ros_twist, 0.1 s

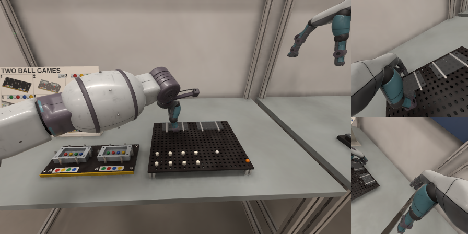R 602 -676 1138, 0 0 -100, 100 0 0, 119, tips 21 -14 152, 30 130 154, 6 130 155. L 802 -269 849, -6 -9 -99, -94 35 3, 34, tips 23 -20 140, 23 -96 141, 9 -54 93. Base. Head -23 31. Camera 263 -35 1244, 79 -34 -52, -39 -92 0

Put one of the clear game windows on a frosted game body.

right_twist: {linear: {x: 0.000, y: 0.000, z: 0.000}, angular: {x: 0.00, y: 0.00, z: 0.00}}
right_gripper: {position: 0.119}
right_thumb: {thumb_x: 0.000, thumb_y: 0.000, thumb_z: 0.000}
right_index: {index_x: 0.000, index_y: 0.000, index_z: 0.000}
right_middle: {middle_x: 0.000, middle_y: 0.000, middle_z: 0.000}
left_twist: {linear: {x: 0.007, y: -0.003, z: -0.013}, angular: {x: 0.00, y: 0.00, z: 0.00}}
left_gripper: {position: 0.029}
left_thumb: {thumb_x: 0.008, thumb_y: -0.022, thumb_z: -0.028}
left_index: {index_x: 0.009, index_y: 0.025, index_z: -0.019}
left_middle: {middle_x: 0.000, middle_y: 0.000, middle_z: 0.000}
cmd_vel: {linear: {x: 0.000, y: 0.000}, angular: {z: 0.00}}
head: {pan: 0.00, tilt: 0.00}
